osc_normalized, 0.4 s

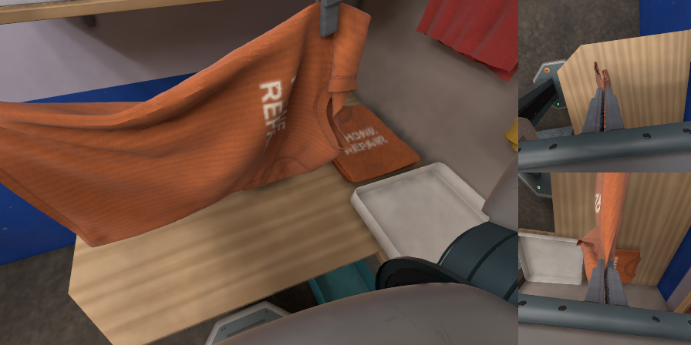R 454 -253 1273, 8 -24 -97, 100 0 8, 4. L 459 259 1250, 6 -3 -100, 100 0 6, 4. Base. Head -20 52. Camera 125 -25 1405, 58 -21 -79, -34 -94 0

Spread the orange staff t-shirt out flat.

[-0.117, 0.044, 0.287, 0.033, 0.074, 0.003, 0.99, -0.128, 0.051, 0.368, 0.030, 0.043, -0.005, 0.98, 0.000, 0.000, 0.000, 0.000, 0.000]
